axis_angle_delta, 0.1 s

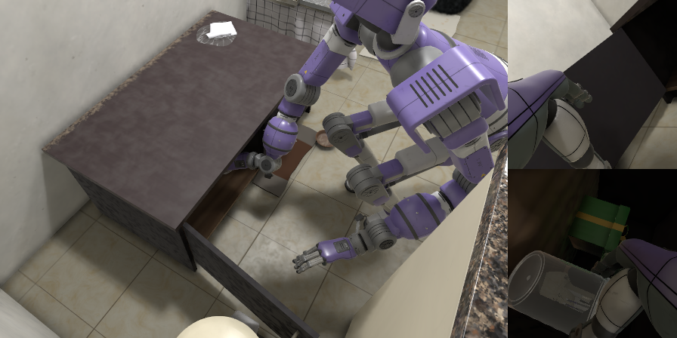R 580 -271 173, 24 -91 -34, 96 26 -1, 79, tips 16 3 124, 21 98 126, 4 97 125, -13 99 122. L 412 268 257, 54 6 -84, -84 1 -54, 96, tips 15 12 123, 21 -106 124, 4 -106 125, -12 -107 121. Camera 673 608 1295, -14 -57 -81, -97 24 0

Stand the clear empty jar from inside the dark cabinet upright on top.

right position: -0.7 1.5 0.4; rotation: -0.51 0.86 0.04 0.3; gripper: 6.4; thumb: -0.3 2.1 -0.1; index: 0.0 -0.7 0.1; middle: 0.0 -1.0 0.0; ring: 0.0 -0.6 0.1
left thumb: 0.0 0.0 0.0; index: 0.0 0.1 0.1; middle: 0.0 0.0 0.0; ring: 0.0 0.0 0.0
